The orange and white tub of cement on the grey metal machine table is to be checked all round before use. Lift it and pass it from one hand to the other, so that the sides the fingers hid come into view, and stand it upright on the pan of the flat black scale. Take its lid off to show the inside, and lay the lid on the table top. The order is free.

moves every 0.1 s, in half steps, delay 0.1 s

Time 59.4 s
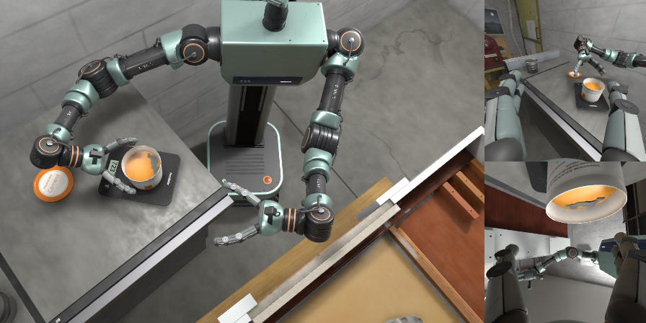C566 R438766359586550504495500600126t500419642i512580643m488580643e406763429 L506737319402514512512500599126t500575646i512426647m488426647e578760385

R503460481499512498500
R502480495
R501494502500502500500
hold
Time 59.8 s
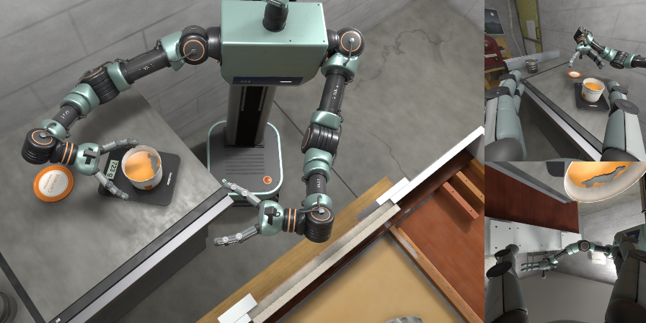C566 R438759355587550497503500600126t500419642i512580643m488580643e406763427 L506737319402514512512500599126t500575646i512426647m488426647e578760385

hold
hold
hold
hold
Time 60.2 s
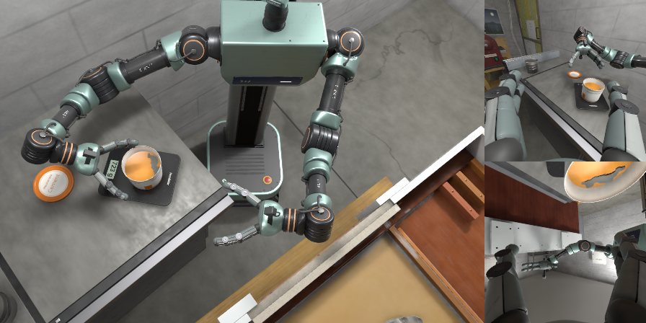C566 R438759355587550497503500600126t500419642i512580643m488580643e406763427 L506737319402514512512500599126t500575646i512426647m488426647e578760385

hold
hold
hold
hold
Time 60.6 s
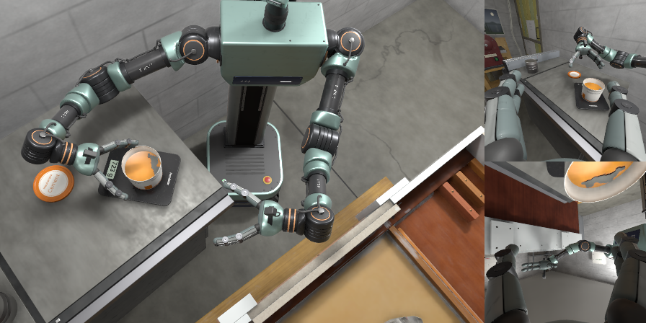C566 R438759355587550497503500600126t500419642i512580643m488580643e406763427 L506737319402514512512500599126t500575646i512426647m488426647e578760385

done
